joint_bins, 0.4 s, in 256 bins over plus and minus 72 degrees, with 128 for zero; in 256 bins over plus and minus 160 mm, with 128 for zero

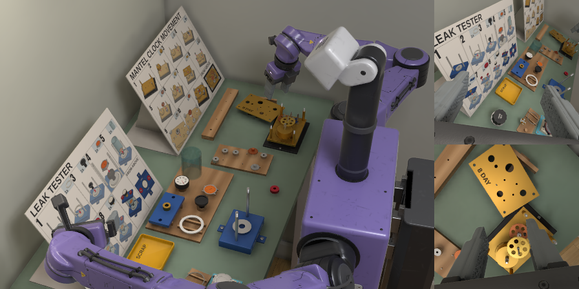R joints 86 122 91 114 56 90 10, 309 -616 143, 18 -17 -97, -68 -73 0, 50. L joints 145 50 29 92 22 -66 124, 563 193 343, 19 -85 -50, -94 -31 16, 94. Torso joints 786. Base. Camera 51 1129 1461, 19 -73 -66, -97 -24 0

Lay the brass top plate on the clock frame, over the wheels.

121 102 133 92 134 142 86 137 128 128 128 128 128 128 128 255 128 128 128 128
